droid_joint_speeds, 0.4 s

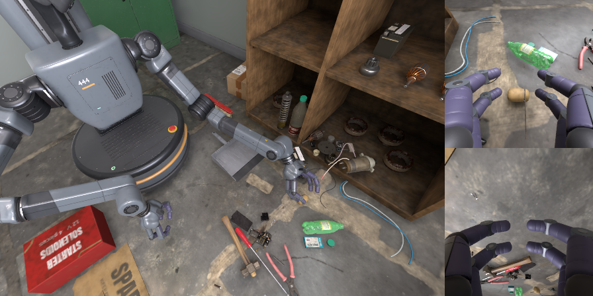R joints 68 58 -105 123 55 -61 -63, 505 -134 120, 11 13 -99, -75 67 0, 26, tips 22 -23 156, 22 23 156, -22 23 156, -22 -23 156. L joints 25 15 1 61 32 -41 65, 848 430 90, 75 -11 -65, -14 -99 0, 69, tips 22 44 176, 22 -44 176, -22 -44 176, -22 44 176. Torso joints 16. Camera 932 -77 1019, -49 36 -80, 67 73 -9

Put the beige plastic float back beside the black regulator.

[0.00, 0.00, 0.00, 0.00, 0.00, 0.00, 0.00, 0.82, 0.000, 0.000, 0.000, 0.000, 0.000, 0.000, 0.000, 0.000, 0.000, 0.000, 0.000, 0.000, 0.01, 0.00, -0.01, -0.03, 0.01, 0.02, -0.03, 0.54, 0.000, 0.000, 0.000, 0.000, 0.000, 0.000, 0.000, 0.000, 0.000, 0.000, 0.000, 0.000, 0.000]
